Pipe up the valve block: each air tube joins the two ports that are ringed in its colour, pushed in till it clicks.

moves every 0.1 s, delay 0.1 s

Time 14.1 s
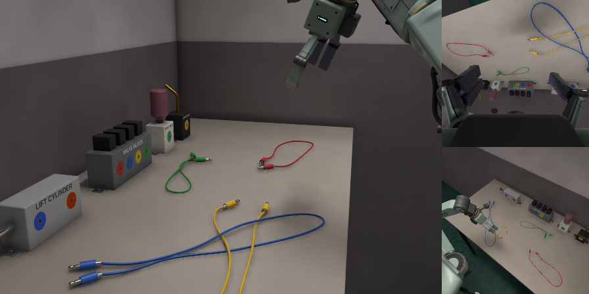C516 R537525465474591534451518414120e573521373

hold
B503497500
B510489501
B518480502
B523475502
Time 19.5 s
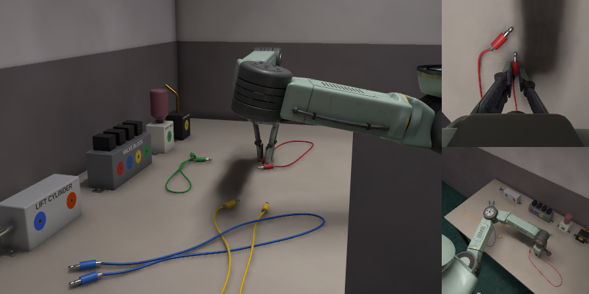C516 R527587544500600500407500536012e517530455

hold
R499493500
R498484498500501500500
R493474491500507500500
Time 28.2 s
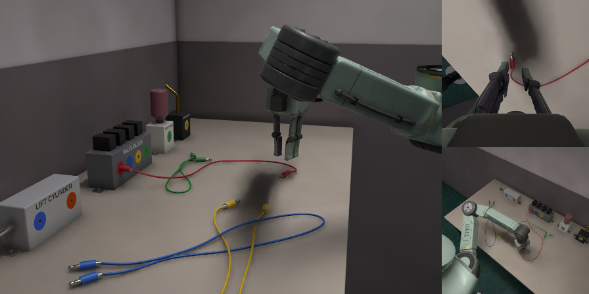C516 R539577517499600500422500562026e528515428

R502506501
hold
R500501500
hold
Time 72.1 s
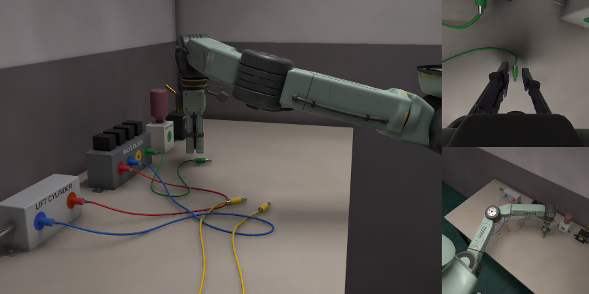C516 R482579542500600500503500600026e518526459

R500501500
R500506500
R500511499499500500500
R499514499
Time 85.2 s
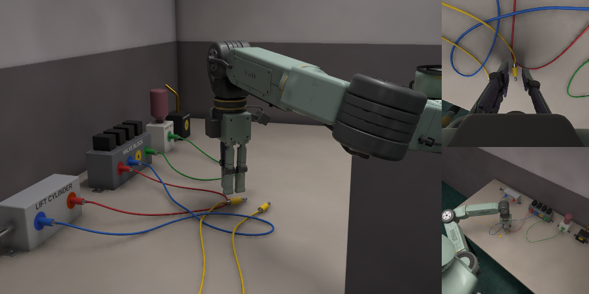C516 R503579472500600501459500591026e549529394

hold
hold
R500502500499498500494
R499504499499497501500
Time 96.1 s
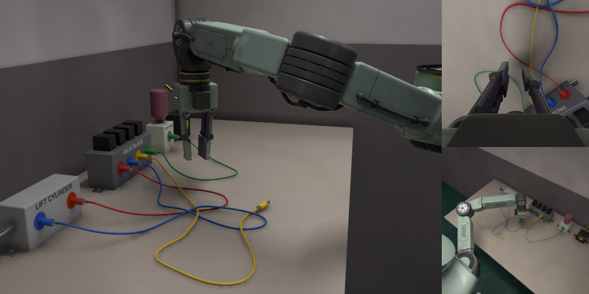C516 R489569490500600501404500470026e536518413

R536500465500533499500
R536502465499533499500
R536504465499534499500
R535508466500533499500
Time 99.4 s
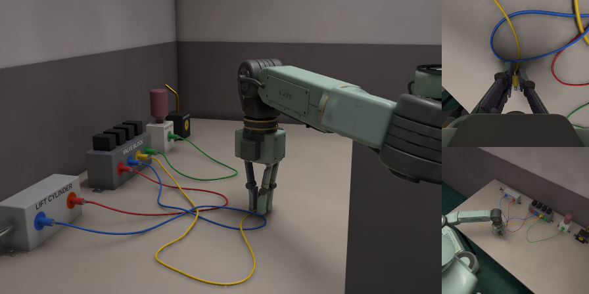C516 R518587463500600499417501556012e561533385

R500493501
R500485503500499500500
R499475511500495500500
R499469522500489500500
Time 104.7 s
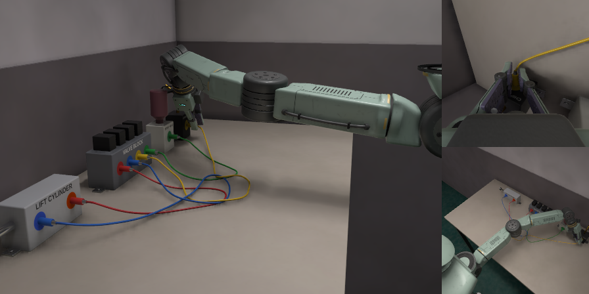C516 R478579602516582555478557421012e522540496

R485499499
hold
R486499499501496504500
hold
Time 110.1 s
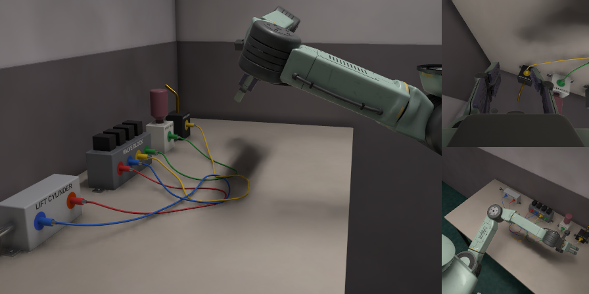C516 R514551589462577552464540416060e521514469

done
